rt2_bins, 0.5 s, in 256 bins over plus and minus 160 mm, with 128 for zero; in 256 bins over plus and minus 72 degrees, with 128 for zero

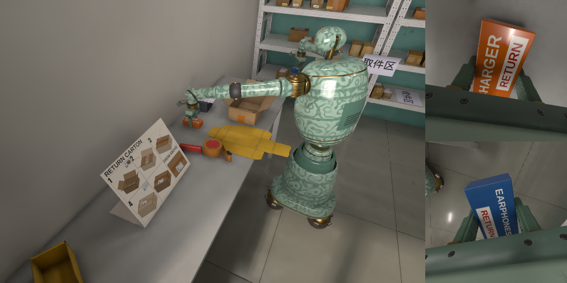R 644 -377 852, 0 0 -100, 92 -39 0, 54. L 482 679 778, 2 -1 -100, 62 -79 1, 57. Base. Camera -758 1237 1725, 67 -38 -63, -49 -87 0

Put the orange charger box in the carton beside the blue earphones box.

0 108 225 159 128 128 98 135 128 126 183 128 129 128 128 128 128 128
